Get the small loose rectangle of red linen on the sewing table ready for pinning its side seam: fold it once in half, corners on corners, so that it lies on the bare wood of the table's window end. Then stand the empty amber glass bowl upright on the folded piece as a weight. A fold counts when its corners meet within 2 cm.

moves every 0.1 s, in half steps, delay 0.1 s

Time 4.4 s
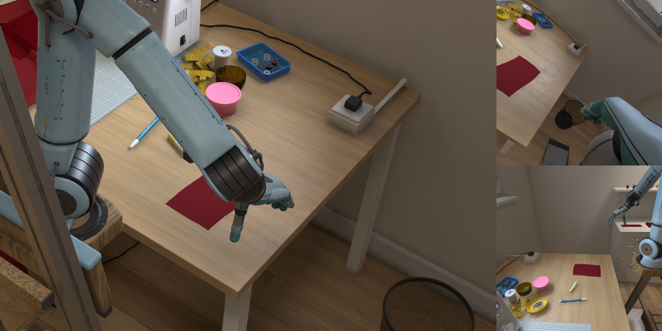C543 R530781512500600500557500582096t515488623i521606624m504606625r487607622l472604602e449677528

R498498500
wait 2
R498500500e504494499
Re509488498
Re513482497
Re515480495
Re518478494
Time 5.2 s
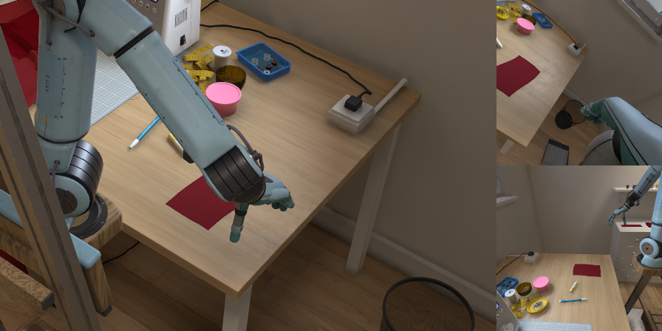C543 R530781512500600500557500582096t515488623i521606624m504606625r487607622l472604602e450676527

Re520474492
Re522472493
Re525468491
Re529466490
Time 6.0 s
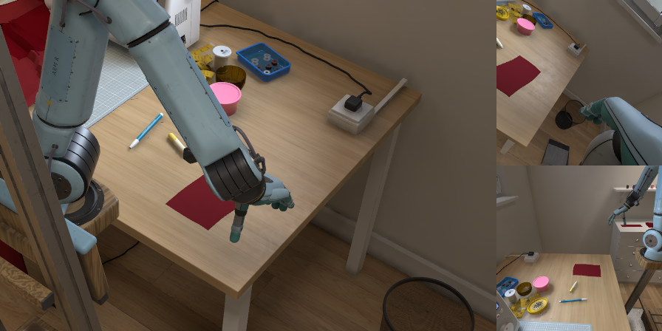C543 R530782512500600500557500582096t515488623i521606624m504606625r487607622l472604602e458665524

Re544460486
Re544460486
Re546462486
R498500501e547464484
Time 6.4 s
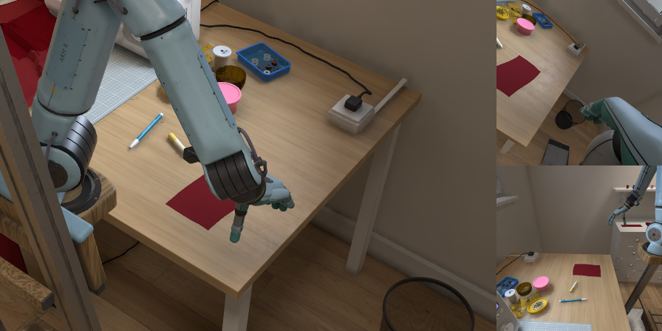C543 R530782512500600500557500582096t515488623i521606624m504606625r487607622l472604602e466658522

Re547466484
Re547466484
Re549468485
Re549470483
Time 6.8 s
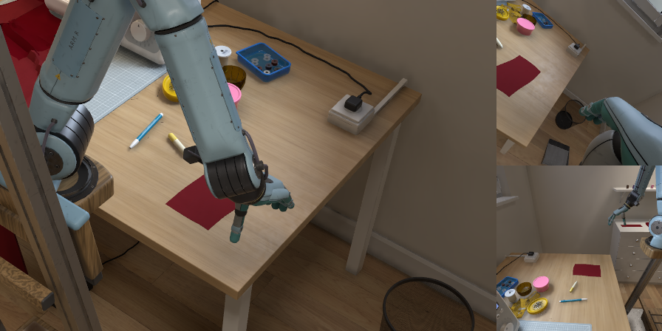C543 R530782512500600500557500582096t515488623i521606624m504606625r487607622l472604602e474652520

Re547470482
Re547472482
Re547474482
Re547476482
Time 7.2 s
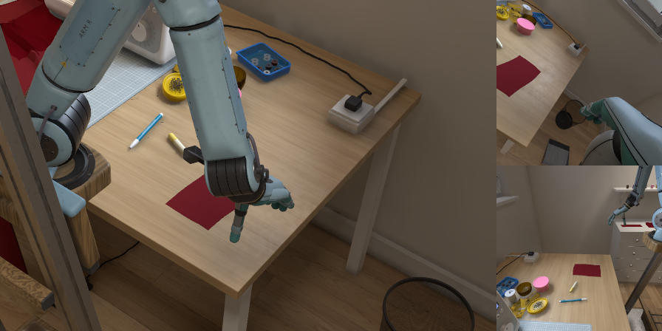C543 R530782512500600500557500582096t515488623i521606624m504606625r487607622l472604602e482647517

Re545478482
Re543480481
R498498500e543480481
Re543482481
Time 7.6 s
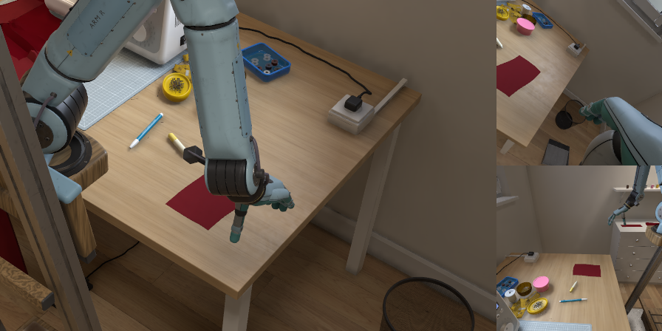C543 R530782512500600500557500582096t515488623i521606624m504606625r487607622l472604602e490643514

Re543482483
Re543484483
R498496500e540486485
Re534488487
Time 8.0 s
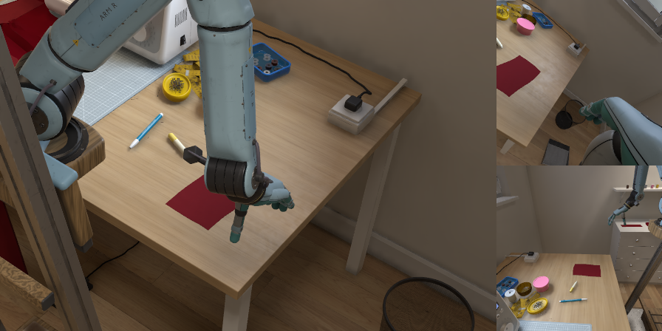C543 R530782512500600500557500582096t515488623i521606624m504606625r487607622l472604602e497640511

Re527492490
Re521494490
Re516494493
hold
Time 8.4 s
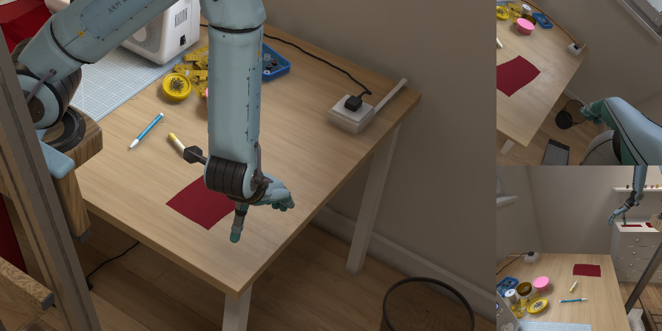C543 R530782512500600500557500582096t515488623i521606624m504606625r487607622l472604602e502639509

Re511496496
hold
hold
hold
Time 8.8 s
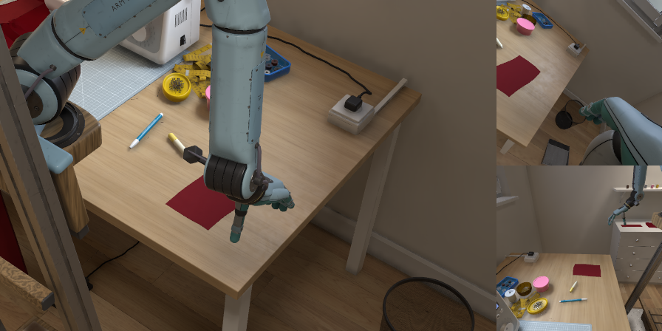C543 R530782512500600500557500582096t515488623i521606624m504606625r487607622l472604602e504638508

hold
R495506521t500502501i500498501m500498500r500498500l500498501
R493518548t500505501i500495501m500494500r500494500l500496502
R492534580t500508501i500492501m500491500r500491500l500494503
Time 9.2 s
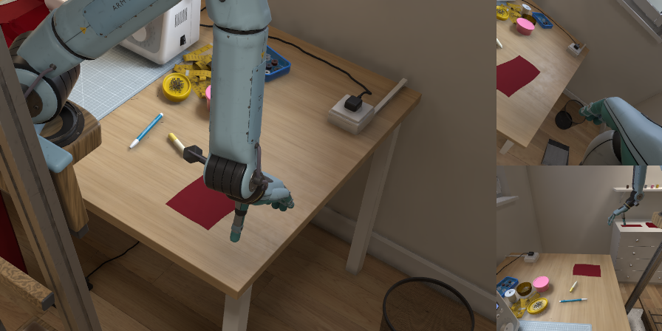C543 R530782513500600500557500582096t515489623i521604625m504605625r487605622l472603603e505638508

R492544599t500510501i500490500m500490500r500490500l500494503
R490552613500502500500t500511500i500490500m500490500r500490500
R493556619500502498500t500511500i500490500m500490500r500490500l501495502
R492558623t500510500i500490500m500489500r500490500l501494503
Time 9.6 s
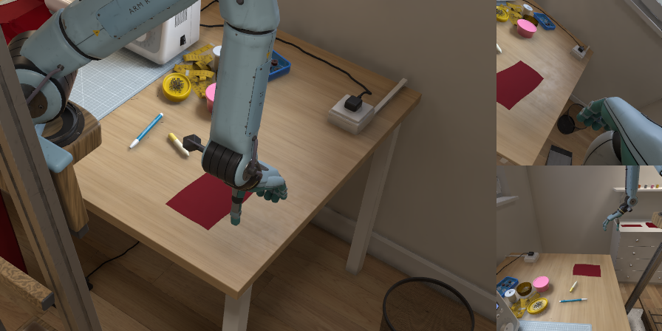C543 R529790530500600500558500582074t515503625i521591625m504592625r488592622l472596606e511644516

R492560623t500510500i500490500m500489500r500490500l500491502
R484560622t500511500i500490500m500489500r500489500l500490502
R476560620500502498500t500509500i500495500m500495500r500495500l500490501
R465562615t500502500i500495500m500495500r500495500l500495500
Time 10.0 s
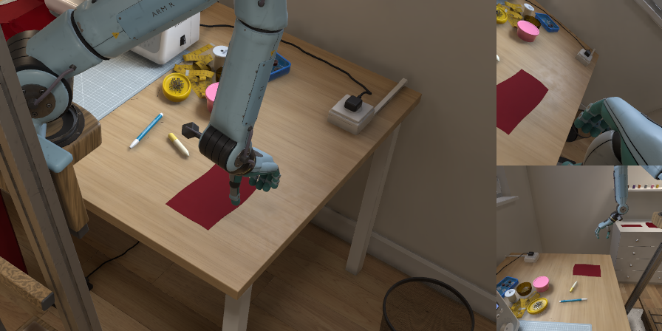C543 R527801551500600500558500581047t515515625i521578626m504578625r488579622l472584609e519654532

R457564613t500502500l500496500
R452568608500502498500t500505499i500496499l500496500
R451570606t500500499i500499500l500499500
R456576603t500502500i500499500m500499500l500498500
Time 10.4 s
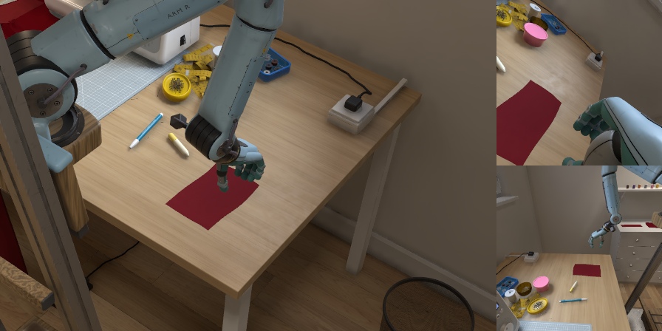C543 R520812570501600500559499581039t515520624i521573625m504575625r488575622l472578609e523666552

R462580600502502500500t500499500i500501500
R471584592
R478582579
R485572558500502498500m500501500
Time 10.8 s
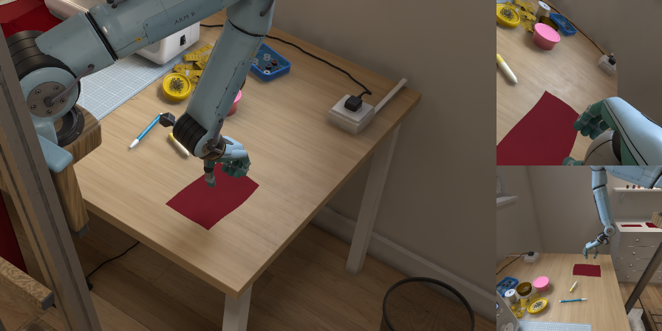C543 R514826587500600501560499580040t515519624i521574625m504574625r488575622l472577609e523682569

R488556542
R493534523
hold
hold
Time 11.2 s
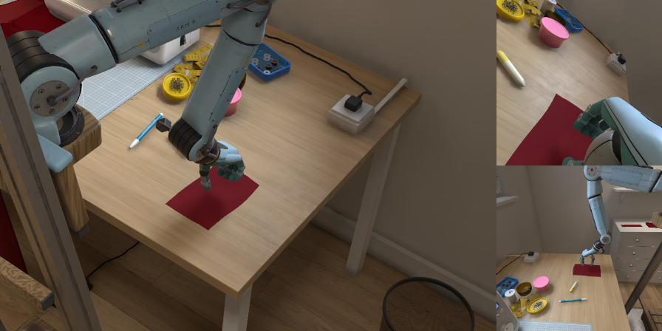C543 R513836594501600501561499580040t515519624i521574625m504575625r488575622l472577609e522693577

hold
hold
hold
R499496498
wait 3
R498512500
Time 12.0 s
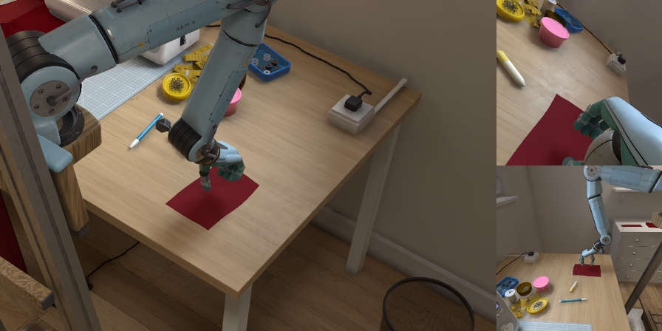C543 R513836594501600501561499580040t515519624i521574625m504575625r488575622l472577609e522693578

R500528500
R500542500
R500544500
R500542500
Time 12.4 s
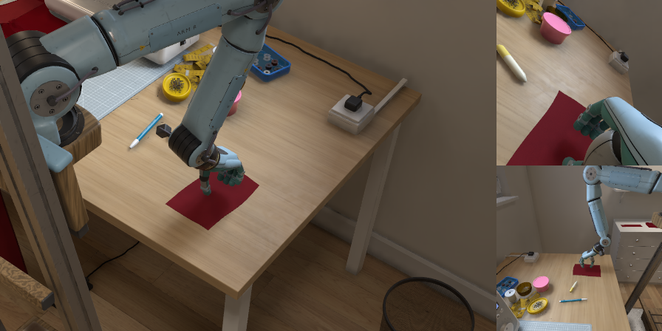C543 R513841594501600501561499580040t515519624i521574625m504575625r488575622l472577609e522697578

R500538500
R498526500
hold
Rt500502500i500499500m500499500r500497500l500498500
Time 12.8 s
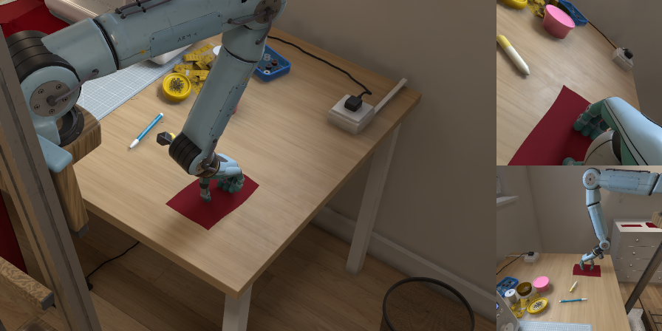C543 R513846594501600501561499580041t515519624i521574625m504574625r488575622l472577609e523703579

Rt501507500i500497500m500498500r500494500l500495500
Rt501512499i500495500m500497500r500495500
hold
R500506500i500496500m500498500r500498500l500498500
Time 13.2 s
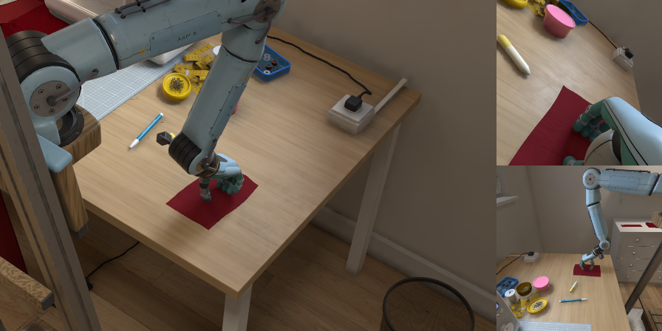C543 R513846594501600501561499580034t515523623i521572625m504572625r488570622l472572609e523703579

R498502500t500504500m500498500r500497500l500497500
R499500498t500499501m500498500r500496500l500496500
R497500497
Rt500497501m500499500r500497500l500497500
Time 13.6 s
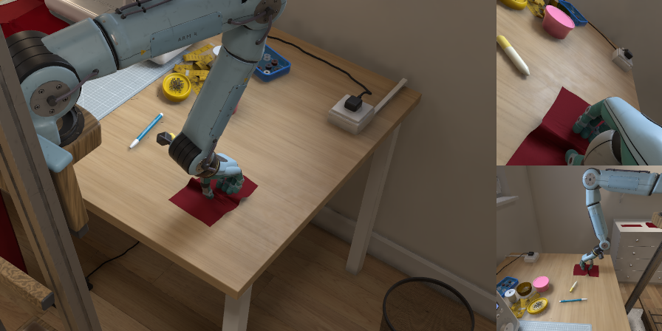C543 R513846595501600501560498580025t516529623i521569625m504570625r488566622l472569609e523703579

Rm500499501
Rl500498500
Rt500498500i500499500m500498500r500499500
Rt500503499i500496499m500497499
Rt500505499r500499500l500499500
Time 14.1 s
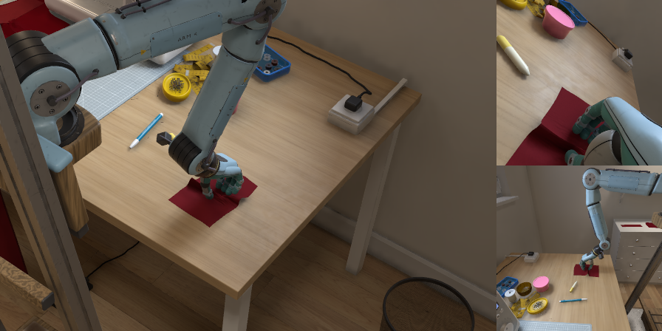C543 R513846595501600501561498580024t516529623i521568625m504568625r488564622l472566610e523703579

Ri500497500
Rm500499500
Rt500502500i500498500m500499500r500499500l501499500
Rt500502500i500498500m500498500r500498500l501498500
Ri500498500
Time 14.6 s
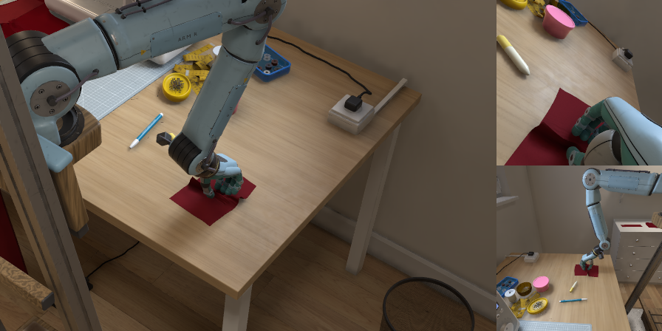C543 R513846594501600501561498580016t516534622i521564625m504565624r488562622l472564610e523704579

Rt500502500i500498500m500498500r500498500l500498500
Ri500498500
Rt500502500i500498500m500498500r500498500l500498500
Ri500498500
Rt500502500i500498500m500498500
Ri500498500r500499500l500499500
Rt500502499m500498500r500498500l500498500
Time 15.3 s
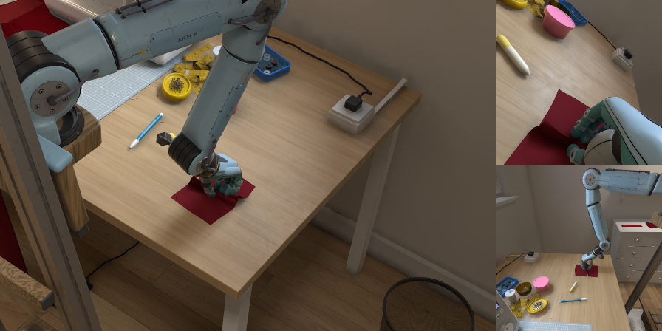C543 R513846594501600501561498580008t516537623i521560625m504561624r488559622l473561609e523704579

Ri500498499
Rr500498500
Rt500501500m500499500
Ri500499500
hold
hold
R498496500l500499500
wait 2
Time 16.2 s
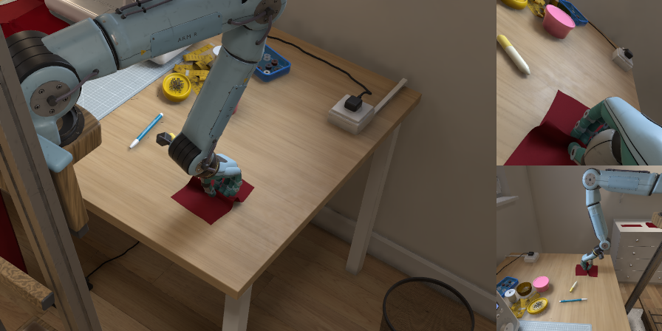C543 R513846594501600501561499580004t516539622i521558624m504559624r488556622l473559609e523704579

Rt500501500
hold
Rm500499500
Ri500499500r500499500
Rl500499500
hold
Rt500501500
hold
Rm500499500
R498494500i500499500r500499500
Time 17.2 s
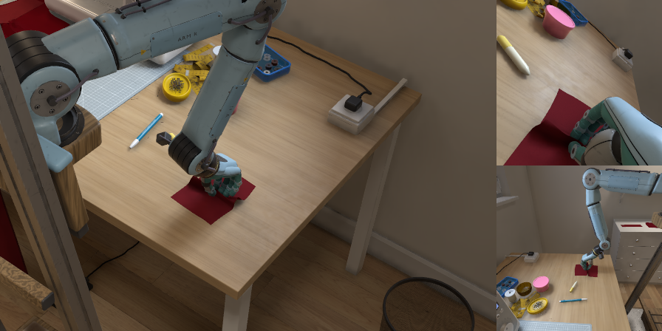C543 R513846594501600501561499580001t516541622i521557624m504558624r488555622l472557609e523703579

R498492500
R500490500l500499500
R500482500t500501500
R498472500
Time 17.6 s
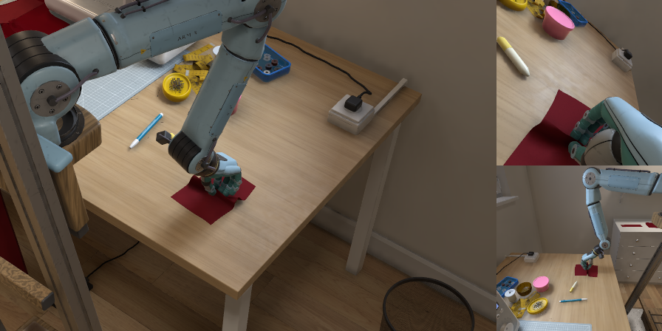C543 R513845594501600501561499580001t516541622i521556624m504557624r488554622l472556609e523703579

R497456497498500501500i500499500
R495442495495500503500m500499500r500499500
R492430490492500506500
R488424483488500509500t500502500l500499500
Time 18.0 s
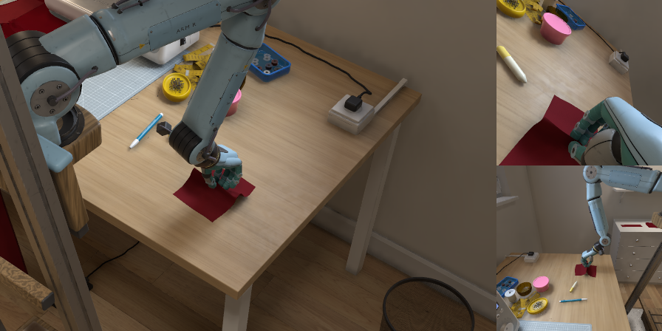C543 R513837594500600500560500580000t516541622i521556624m504557624r488554622l472556609e522696578

R479428475485500513500
R474434469483500512500i500498500m500499500
R474446469485500513500r500499500l500499500
R479456475488500509500t500502499m500499500
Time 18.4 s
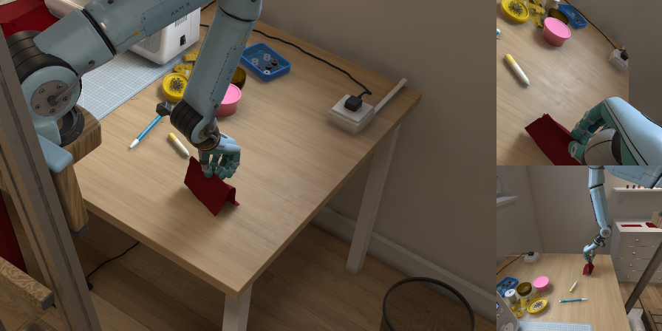C543 R509825589493599491560511579000t516542623i521556625m504556624r488553622l472555609e518680577

R486472482492500506500t500503499i500497499m500499500r500499500l500499500
R492486490495500503500r500499500
hold
R498498500
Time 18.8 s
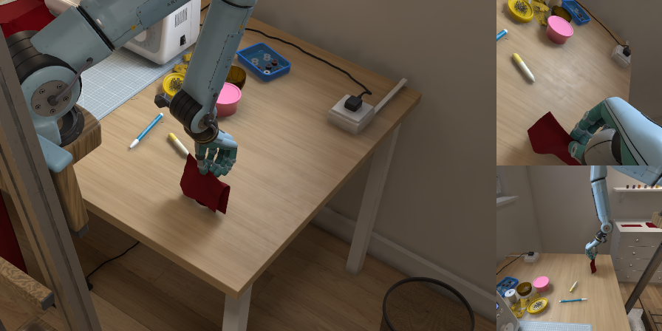C543 R507821586490599486560517578000t516542623i521555625m504555624r488552622l472554609e515672576

hold
hold
hold
hold
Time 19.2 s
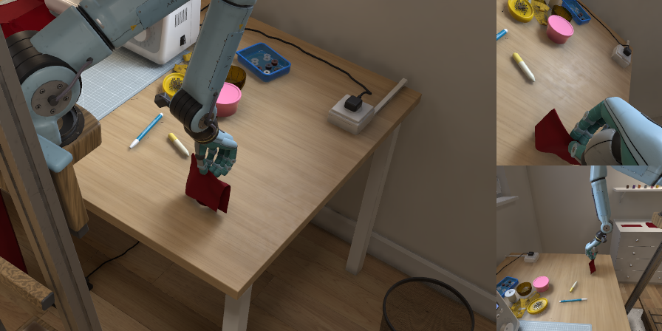C543 R507821586490598486560517578000t516542623i521555625m504555624r488552622l472554609e514672576

R498500501
hold
hold
hold
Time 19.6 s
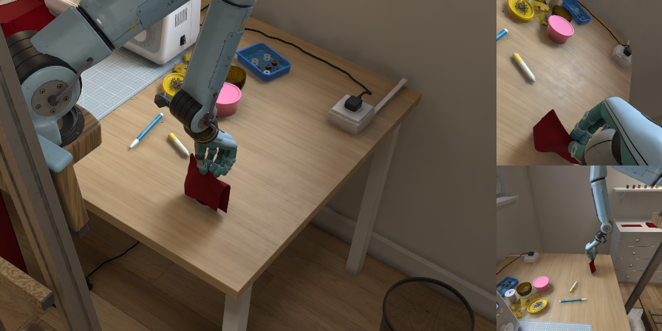C543 R507821587490598486560517578000t516542623i521555625m504555624r488552622l472554609e514672576

R508506510492500506500
R515514522485500513500
R527522535475500519500
R531526542470500522500
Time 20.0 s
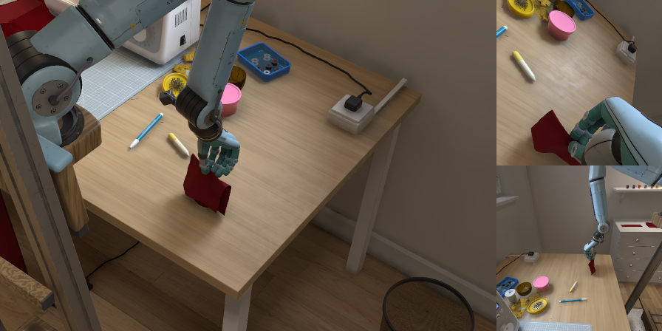C543 R509823589485597481559524577000t516542623i521555625m504555624r488552622l472554609e514672577

R535528545468500523500
R534528547465500525500
R534528547465500525500
R534530547465500525500
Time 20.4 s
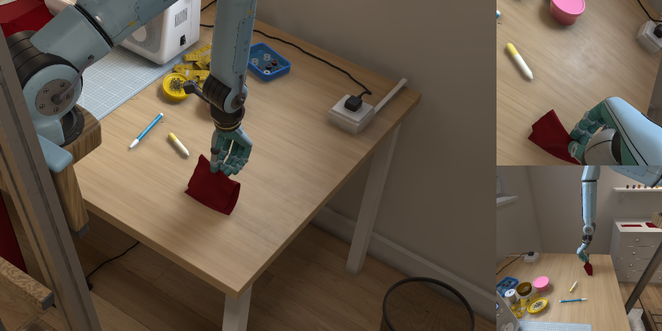C543 R514828596472589463554546571000t516542623i521555625m504555624r488552622l472554609e510674583

R536534549467500525500
R537540552470500524500
R539544552473500520500
R538548550476500517500
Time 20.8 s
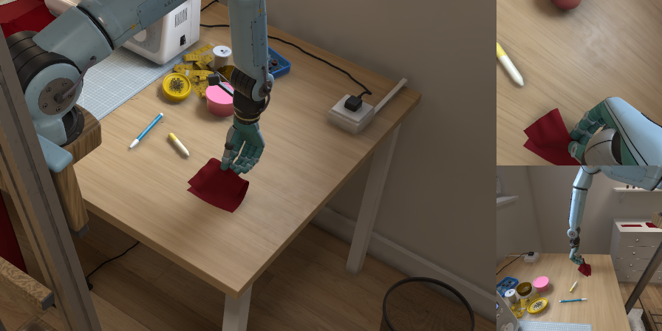C543 R520834604460575447545566560000t516542623i521555625m504555624r488552622l472554609e509684591

R533544545480500514500
R525538535485500511500
R514524520
hold
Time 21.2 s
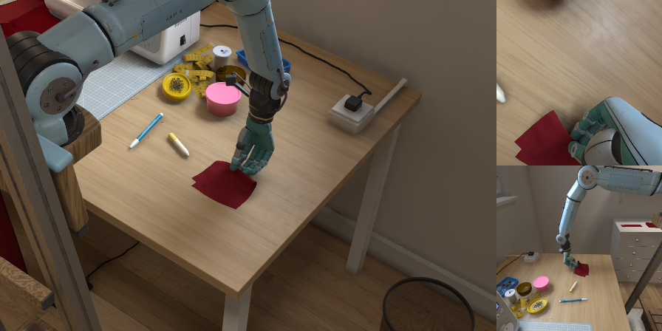C543 R525841611454565439539576551000t516542623i521555625m504555624r488552622l472554609e509700596

hold
R500498500
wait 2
Rt499500500i500499500m500501500r500502500l500502500
Rt499495501i500503501m500505501r500507500l500506500
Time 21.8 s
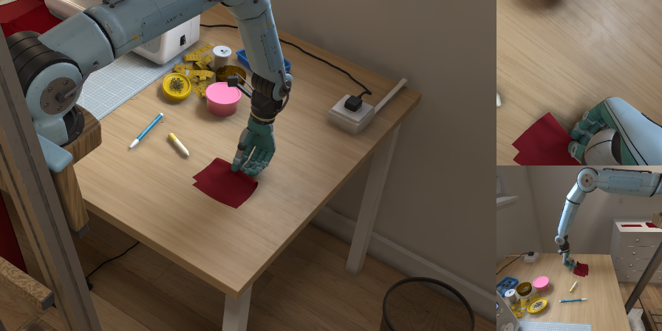C543 R526842611454564439539577551000t516542623i521555625m504555624r488552622l472554609e509703596

Rt499491502i500506501m500507501r500508500l500509500
Rt500491502i500506501r500508500l500508500
Rt500494501i500504500
hold
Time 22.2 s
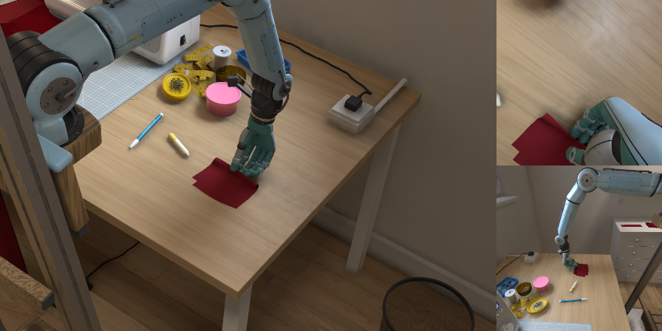C543 R526842611454564439539577551014t515533625i521561626m504562625r488561622l472563609e509703596

hold
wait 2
R509484514502498499500t500498500i500502500m500503500r500503500l500503500
R516472526507494496500t500494500i500506500m500506500r500506500l500506500
R514460530514488491500
